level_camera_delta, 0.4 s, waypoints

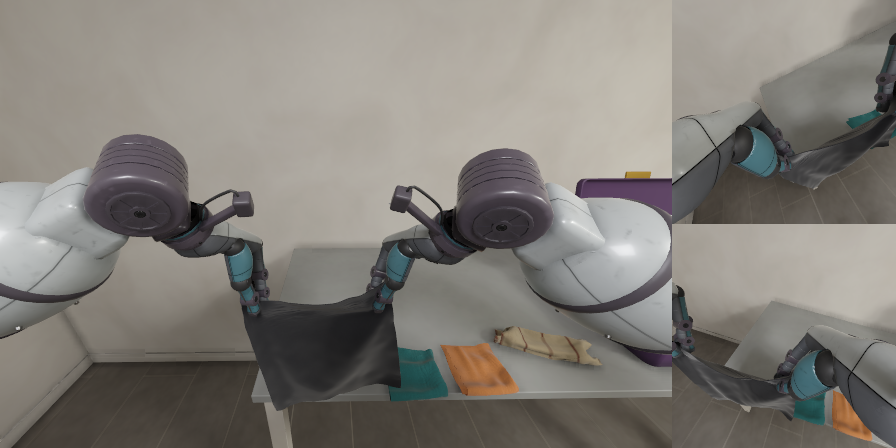R 76 296 335, -35 92 -14, 0 15 99, 0, tips 21 54 153, 32 65 155, 6 62 155. L -142 297 333, 18 97 -15, -1 -15 -99, 0, tips 20 -50 154, 33 -63 155, 6 -62 155. Base. Head 0 24. Camera 1389, 0 41 91, 100 0 0

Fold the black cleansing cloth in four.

R487516497498501503500t503526489i496483492m501491495 L484501497498499501500t504472488i495519492m500508496 B500500500
